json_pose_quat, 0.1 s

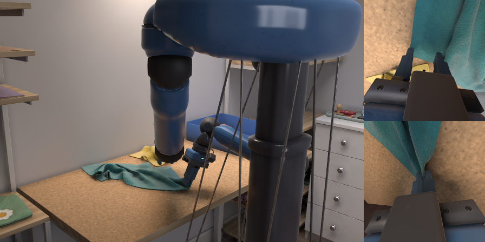R 295 -63 35, 14 36 -92, -12 -92 -38, 4. L 495 -128 45, 8 4 -100, 34 94 6, 43. Base. Camera -632 842 615, 70 -66 -26, -68 -73 1
{"right": {"position": [0.295, -0.063, 0.035], "rotation": [0.190, -0.977, 0.074, -0.056], "gripper": 0.004}, "left": {"position": [0.495, -0.128, 0.045], "rotation": [0.034, 0.173, 0.984, 0.024], "gripper": 0.043}, "base": [0.000, 0.000, 0.000]}

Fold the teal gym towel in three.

{"right": {"position": [0.295, -0.063, 0.034], "rotation": [0.196, -0.976, 0.074, -0.057], "gripper": 0.000}, "left": {"position": [0.491, -0.139, 0.024], "rotation": [0.008, 0.198, 0.980, 0.027]}}
